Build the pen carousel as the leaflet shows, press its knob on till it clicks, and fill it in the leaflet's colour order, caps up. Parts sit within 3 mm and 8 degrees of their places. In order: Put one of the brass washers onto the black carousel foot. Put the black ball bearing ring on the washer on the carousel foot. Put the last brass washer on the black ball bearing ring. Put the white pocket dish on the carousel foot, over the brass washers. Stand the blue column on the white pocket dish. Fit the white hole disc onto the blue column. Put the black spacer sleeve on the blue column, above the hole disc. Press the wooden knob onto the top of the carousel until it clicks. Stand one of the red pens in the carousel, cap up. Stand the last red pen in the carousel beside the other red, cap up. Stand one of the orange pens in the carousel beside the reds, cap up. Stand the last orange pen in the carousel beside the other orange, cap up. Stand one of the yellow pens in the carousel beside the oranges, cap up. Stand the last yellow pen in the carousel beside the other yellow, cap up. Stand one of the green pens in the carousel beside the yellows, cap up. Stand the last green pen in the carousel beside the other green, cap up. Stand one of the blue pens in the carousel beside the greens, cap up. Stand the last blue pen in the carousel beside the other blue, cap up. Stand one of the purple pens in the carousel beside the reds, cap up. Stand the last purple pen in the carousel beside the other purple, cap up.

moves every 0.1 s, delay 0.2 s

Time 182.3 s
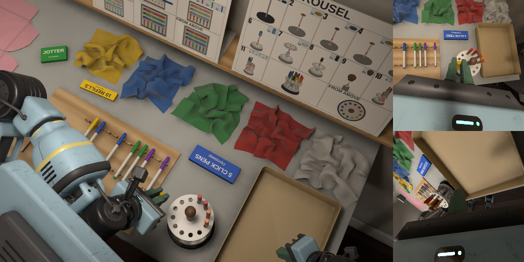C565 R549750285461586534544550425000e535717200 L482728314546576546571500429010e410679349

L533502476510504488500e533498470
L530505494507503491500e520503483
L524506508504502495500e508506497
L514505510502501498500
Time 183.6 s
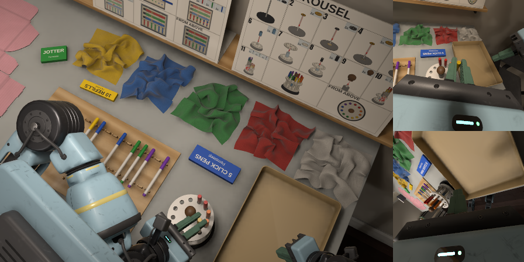C565 R549750285461586534544550425000e535716200 L502728302565550557565500424010e430678334

L500512500
L500521500
L500530500e510514499
L500533500e511515498
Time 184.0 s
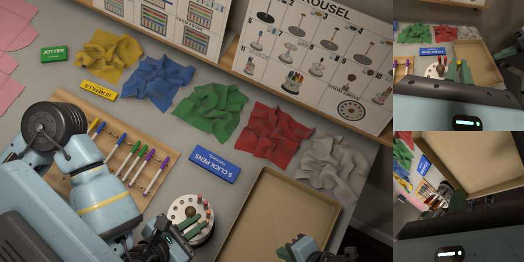C565 R549750285461586534544550425000e535716200 L502733302565551556566500424010e431680335

L500530500e510516499
L500522499499500499500e507512500
L500513500
L499506500
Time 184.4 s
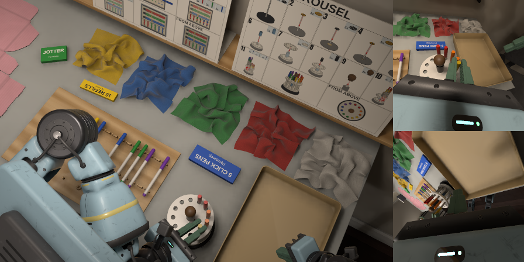C565 R549750285461586534544550425000e535717200 L503746302565551557566500425010e435687334

hold
L500500500
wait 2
L500502500
L500504500500500500510
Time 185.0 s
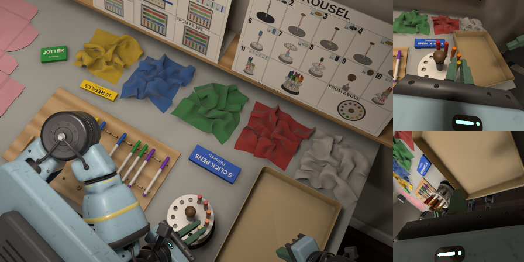C565 R549750285461586534544550425000e535717200 L502748302566550556566499425010e436689334

L500503500500500500504
hold
hold
hold
